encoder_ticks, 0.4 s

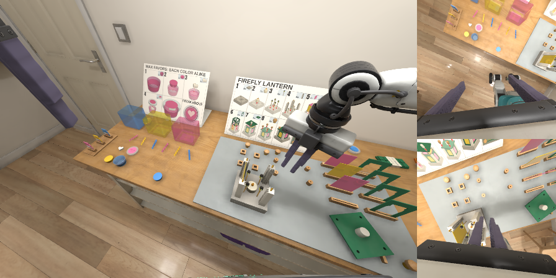R joints 118 61 -115 121 -79 83 -75, 384 -265 177, 1 0 -100, -75 -67 -1, 18. L joints 156 57 -118 108 -49 108 -121, 331 290 403, 0 0 -100, 18 -98 0, 128. Torso joints 372. Base. Camera 151 -3 543, 70 -3 -72, -4 -100 0
3386,2742,744,3423,1149,2993,1191,18,3819,2699,702,3280,1486,3273,674,128,372,0,0,2048

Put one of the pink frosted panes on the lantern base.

3421,2924,710,3375,1101,3062,1350,18,3820,2697,703,3278,1487,3274,674,128,371,0,0,2048
